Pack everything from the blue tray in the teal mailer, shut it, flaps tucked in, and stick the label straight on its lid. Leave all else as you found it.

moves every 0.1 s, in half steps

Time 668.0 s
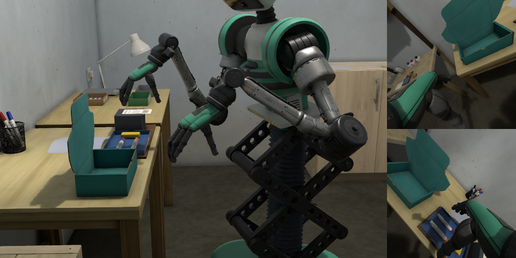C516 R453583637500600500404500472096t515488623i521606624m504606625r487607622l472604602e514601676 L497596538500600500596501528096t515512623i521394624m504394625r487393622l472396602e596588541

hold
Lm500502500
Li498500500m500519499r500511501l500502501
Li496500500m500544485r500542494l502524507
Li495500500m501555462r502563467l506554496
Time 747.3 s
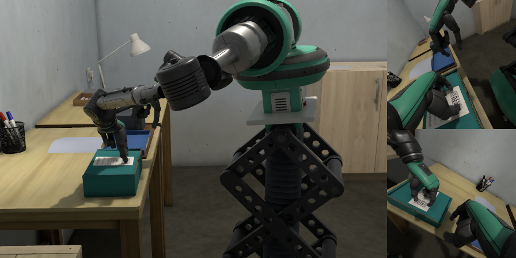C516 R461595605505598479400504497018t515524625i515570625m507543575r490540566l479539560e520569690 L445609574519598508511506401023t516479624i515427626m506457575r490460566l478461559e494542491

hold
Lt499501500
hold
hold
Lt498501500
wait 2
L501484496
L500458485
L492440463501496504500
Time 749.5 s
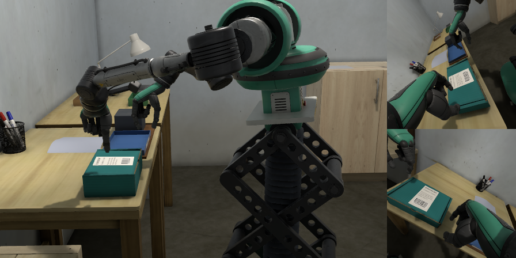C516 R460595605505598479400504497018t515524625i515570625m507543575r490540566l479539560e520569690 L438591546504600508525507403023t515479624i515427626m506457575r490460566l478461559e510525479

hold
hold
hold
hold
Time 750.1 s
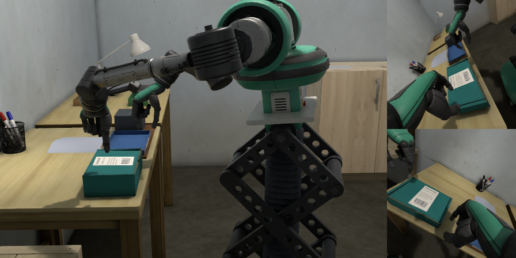C516 R460595605505598479400504497018t515524625i515570625m507543575r490540566l479539560e520569690 L438591546504600508525506403023t515479624i515427626m506457575r490460566l478461559e510525479

done
